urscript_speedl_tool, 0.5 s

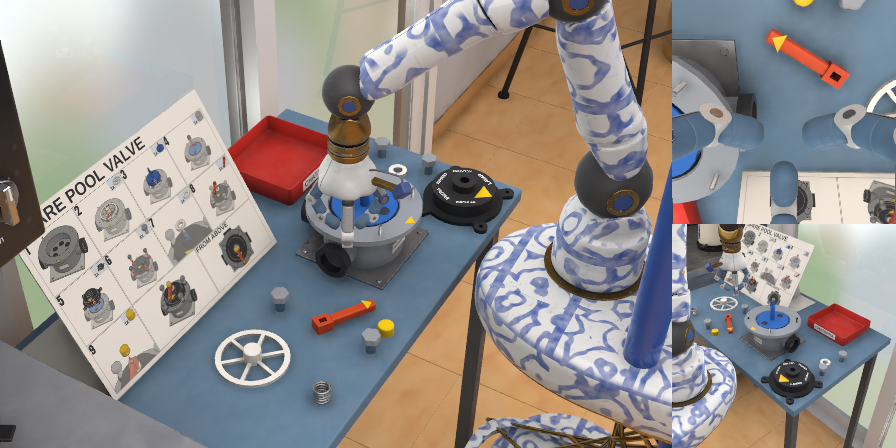R 16 1038 1212, 0 100 0, -87 -1 -49, 27, tips 0 -22 133, 18 10 133, -18 10 133. Base. Camera 1195, 0 64 76, 100 0 0

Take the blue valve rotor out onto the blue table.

speedl(in_tool([-0.169, -0.149, -0.049, 0.00, 0.00, 0.00]), a=5)
rq_move(206)
set_thumb([0.000, 0.000, 0.000])
set_index([0.000, 0.000, 0.000])
set_middle([0.000, 0.000, 0.000])
set_base([0.000, 0.000, 0.000])
